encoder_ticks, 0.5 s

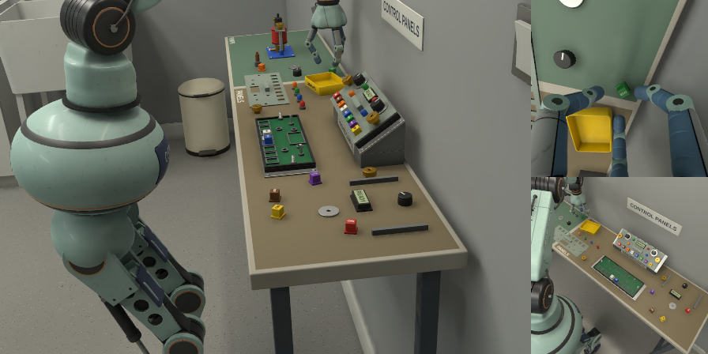R joints -35 52 62 -5 60 53, 516 373 49, 0 -1 -100, 96 -26 0, 47, tips 0 -32 147, 27 16 147, -28 16 147. Torso joints 289. Base. Camera 231 -1361 542, 4 90 -43, 99 -8 -7
1647,2643,2759,1992,2728,2649,47,0,-32,147,27,16,147,-28,16,147,289,0,0,2048

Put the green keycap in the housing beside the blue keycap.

1648,2647,2758,1993,2720,2623,45,0,-29,147,25,14,147,-26,14,147,289,0,0,2048
